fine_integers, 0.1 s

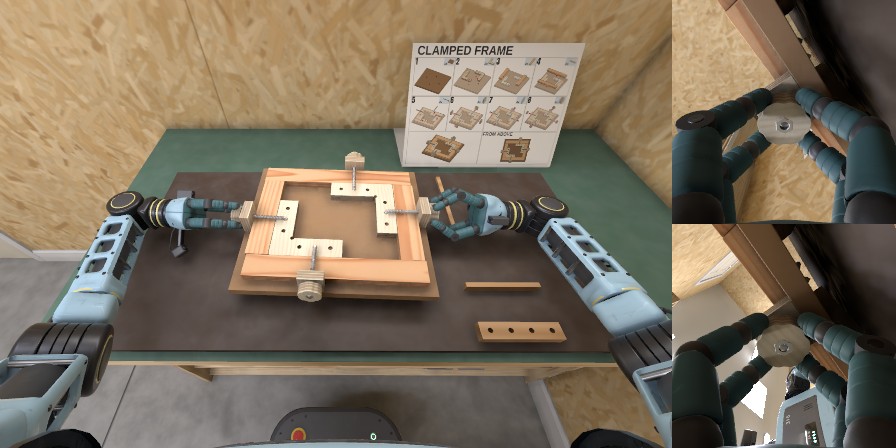R 505 -210 83, 4 100 0, -58 2 -82, 20, tips 19 -18 130, 19 18 130, -19 16 130, -19 -17 131. L 498 209 83, -5 -100 0, 58 -3 -82, 16, tips 19 16 130, 19 -16 131, -19 -16 131, -19 17 131. Base. Head 0 52. Camera 129 0 529, 61 0 -79, 0 -100 0
50488,-20969,8256,-15043,5142,4461,2004,1884,-1850,13021,1857,1775,13045,-1857,1601,13028,-1857,-1659,13073,49771,20863,8314,6448,18689,-19040,1619,1922,1604,13045,1857,-1635,13112,-1857,-1644,13094,-1857,1734,13065,0,0,0,-7,9071

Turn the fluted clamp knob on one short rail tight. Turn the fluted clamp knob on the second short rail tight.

50401,-20982,8285,-15146,4674,4133,1977,1884,-1950,13020,1857,1875,13045,-1857,1701,13028,-1857,-1760,13073,49801,20861,8342,5932,19106,-19264,1458,1922,1704,13045,1857,-1735,13112,-1857,-1744,13094,-1857,1834,13065,4,-22,0,8,9078
